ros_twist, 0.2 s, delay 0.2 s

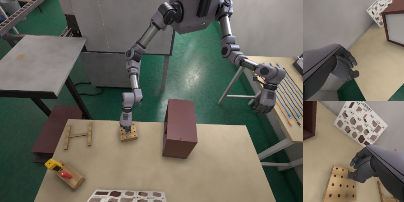R 413 -647 896, 0 0 -100, 87 -49 0, 18, tips 15 30 124, 22 63 125, 5 63 125, -11 40 66, -27 38 60. L 712 66 1112, 3 -2 -100, -76 65 -4, 16, tips 15 -31 124, 22 -62 125, 5 -62 125, -12 -63 122, -32 -64 110. Base. Camera 918 -746 1855, -54 28 -79, 42 91 3

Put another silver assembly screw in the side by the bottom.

right_twist: {linear: {x: -0.009, y: -0.013, z: -0.069}, angular: {x: 0.00, y: 0.00, z: 0.00}}
right_gripper: {position: 0.018}
right_thumb: {thumb_x: 0.000, thumb_y: 0.000, thumb_z: 0.000}
right_index: {index_x: 0.000, index_y: 0.000, index_z: 0.000}
right_middle: {middle_x: 0.000, middle_y: 0.000, middle_z: 0.000}
right_ring: {ring_x: 0.000, ring_y: 0.000, ring_z: 0.000}
right_little: {little_x: 0.000, little_y: 0.000, little_z: 0.000}
left_twist: {linear: {x: 0.000, y: 0.000, z: 0.000}, angular: {x: 0.00, y: 0.00, z: 0.00}}
left_gripper: {position: 0.017}
left_thumb: {thumb_x: 0.000, thumb_y: 0.000, thumb_z: 0.000}
left_index: {index_x: 0.000, index_y: 0.000, index_z: 0.000}
left_middle: {middle_x: 0.000, middle_y: 0.000, middle_z: 0.000}
left_ring: {ring_x: 0.000, ring_y: 0.000, ring_z: 0.000}
left_little: {little_x: 0.000, little_y: 0.000, little_z: 0.000}
cmd_vel: {linear: {x: 0.000, y: 0.000}, angular: {z: 0.00}}
